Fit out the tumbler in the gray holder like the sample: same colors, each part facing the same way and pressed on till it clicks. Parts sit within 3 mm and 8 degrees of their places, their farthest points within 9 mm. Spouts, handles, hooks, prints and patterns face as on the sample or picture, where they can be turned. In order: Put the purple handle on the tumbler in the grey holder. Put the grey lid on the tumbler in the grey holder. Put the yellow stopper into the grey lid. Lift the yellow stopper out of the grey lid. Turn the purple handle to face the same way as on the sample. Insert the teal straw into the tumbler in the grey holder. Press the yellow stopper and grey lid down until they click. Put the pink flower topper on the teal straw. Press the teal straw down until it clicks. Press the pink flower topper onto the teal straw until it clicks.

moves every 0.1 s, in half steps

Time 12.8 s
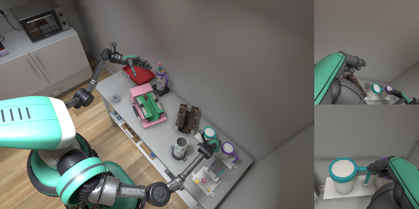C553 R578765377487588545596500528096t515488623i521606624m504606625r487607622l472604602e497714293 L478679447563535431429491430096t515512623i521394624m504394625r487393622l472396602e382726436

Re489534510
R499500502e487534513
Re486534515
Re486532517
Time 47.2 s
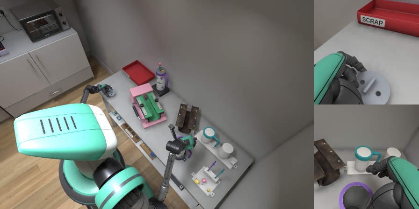C553 R537748373489590542597500526096t515488623i521602626m504607625r487607622l472604602e496757282 L397811515558581494489500401048t515497624i515410625m506456570r490460562l479460556e371745415

Li501511501m500500497r500500497l500500498
Lm500500497r500500497l500500498
hold
Ri499504499m500493501r500498500 Lm500500497r500499497l500499498
Ri497504499m500467495r500480501l500492504
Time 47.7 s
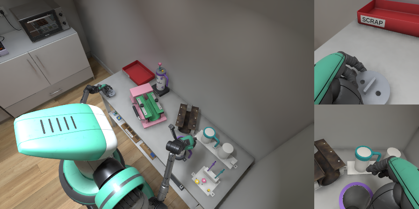C553 R537748373489590542597500526096t515488623i521604625m504602626r488605622l472604602e496757282 L397811515558581494489500401048t515496624i515410626m506456565r490460558l479460553e371745415

Ri495503499m501444473r501448487l503464506
Ri495501499m502449456r502438457l507439486 Lm500499498r499499499l500499499
Rm503472460r502458447l506447460
Rm502494478r502485463l505473456
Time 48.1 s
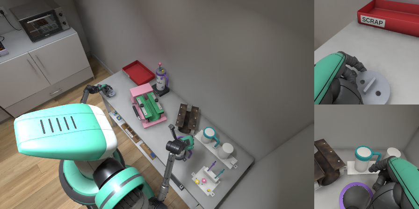C553 R537748373489590542597500526072t515488623i515605624m506544581r489540576l479539579e496757282 L397811515558581494489500401049t515496624i515410626m506455563r490459557l478459552e371745415

Rm500498493l501496474 Lm500499499r500498499l500499499
Rm500499495l500500491
Rr500500498l500500498
Rr500500498l500500498
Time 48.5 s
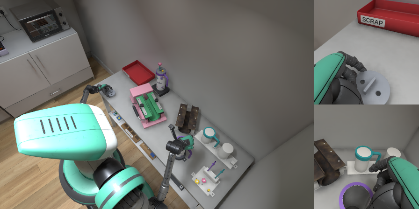C553 R537748373489590542597500526072t515488623i515606624m506543575r490539569l479539563e496757282 L397811515558581494489500401049t515496624i515410626m506455562r490457556l478458551e371745415

Rr500500498l500500498
Rr500500498
Rl500500498
Rr500501499
Rr500501499
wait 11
R504502493500502500500t500501501i500494502 L500490500
R509504485502506501500t500507502i500487502 L501478498
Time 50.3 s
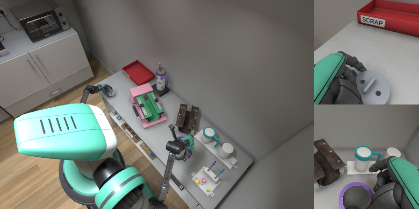C553 R537749372489590542597500525071t515488623i515604624m506543575r490540566l479539560e496758282 L397810515558581494489500401049t515496624i515410626m506455562r490457556l478458551e371745415

R516508470503510499500t500512501i500483501 L504460493
R524512456504514498500t500512501 L511442486
R532520442505520499500t500510500i500490500 L526430469500498500500
R541526431507526500500t500509499i500489500 L540426449500496500500
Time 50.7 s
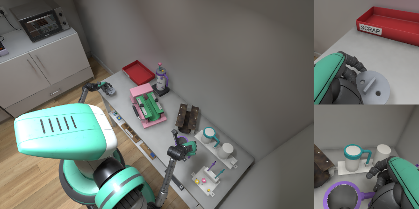C553 R542751364494589545599499515048t515502625i515587625m506543575r490540566l479539560e491758275 L399799512558582494490500400049t515496624i515410626m506455562r490457556l478458551e366748407

R546532420507532500500t500511500i500488500 L551430435499496497500
R549540415507534497500t500511500i500488500 L558434427499496497500
R547546414507534497500t500511500i500490500 L563438423500494500500
R545552417508536498500t500510500i500495500 L563440423500494500500
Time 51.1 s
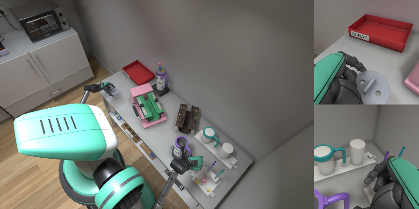C553 R553759347506586550600498492028t515514625i515572626m506543575r490540566l479539560e480759264 L410786497558582497494500400049t515496624i515410626m506455562r490457556l478458551e361753392

R543560421508538498500t500509500i500496500e438500472 L563440423499496497500
R540568426507536497500t500501499i500496499l500500499e441500481 L565442423499496497500
R535576430507536497500t501512497i502484496m500500498r500500498l500501498e440502494 L567444424500496500500
R532580435508536498500t500503500i499500500m500501500r499500500l501500500e442504507 L569446425500496500500
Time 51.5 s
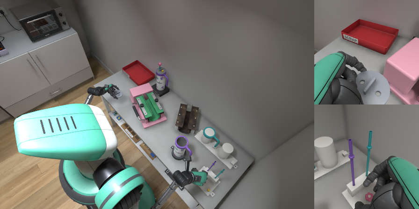C553 R562773332520583552594498466016t515523624i516564624m506543574r490540566l478539559e467759260 L423773481558581500499501400049t515496624i515410626m506455562r490457556l478458551e362757381

R529582436508534498500t500508499i500495499m500500499r500500499l501500500e454502507 L571450424498496499500t502489500
R528580435505532499500t501517496i501487496m500500497r500501498l500500498e475494492 L574456423498496499500
R527572432505528499500t500499501i500505501m500500501r500500501l500500501e485494486 L578460425
R529562433505524499500i499510502r500500501l500500501e487496494 L582462426500498500500e514506492
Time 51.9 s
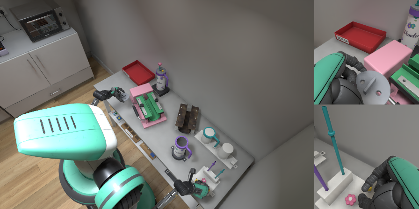C553 R568787320531581550585499448000t516536622i517555622m506543572r490540564l479539558e461758259 L436765467558581501502500400049t516496624i515410626m506455562r490457556l478458551e367759375

R524552440503518499500m500500502 L584470427500498500500e514506499
R521534450501512498500 L584474427500498500500e517506506
R513522463501508498500t500498500 L587480429498498499500t499489500e523506516
R509512477 L589484430498498499500e532508517
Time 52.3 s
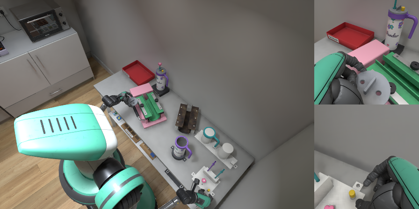C553 R573797307538579548578500438015t515526624i515568625m506543574r490540566l479539560e460758258 L456758450558581503504500400049t516496624i515410626m506455562r490457556l478458551e371761376

R504506489 L587488429e545512511
L587492426e540510522
L584492422500500500500e541506525
L582492421500498500500e544502531
